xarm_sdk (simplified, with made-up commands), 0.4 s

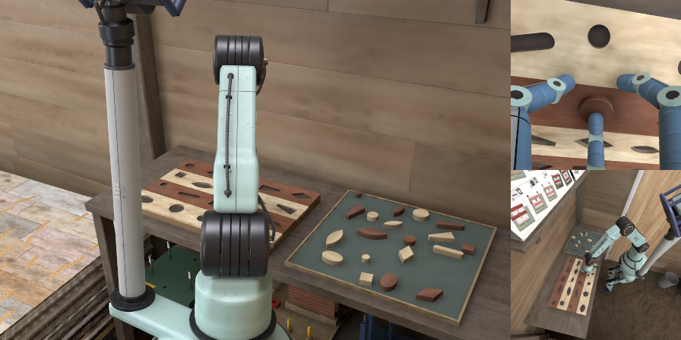R 402 276 51, 1 0 -100, 37 93 1, 51, tips 0 -34 147, 29 17 147, -29 17 146. Base. Camera -691 -475 904, 74 47 -48, 52 -85 -3
arm.set_servo_cartesian([401.9, 276.0, 50.9, 179.6, 0.6, 158.2])
arm.set_gripper_position(305)
arm.move_thumb(0.0, -33.8, 147.1)
arm.move_index(29.4, 16.6, 146.8)
arm.move_middle(-28.5, 16.5, 146.3)
base.move(0.0, 0.0, 0.0)

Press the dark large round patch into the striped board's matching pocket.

arm.set_servo_cartesian([405.4, 269.6, 61.8, 179.9, 0.2, 158.3])
arm.set_gripper_position(244)
arm.move_thumb(0.0, -27.8, 147.1)
arm.move_index(24.4, 14.6, 146.8)
arm.move_middle(-24.6, 14.7, 147.2)
base.move(-0.1, 0.0, 0.0)
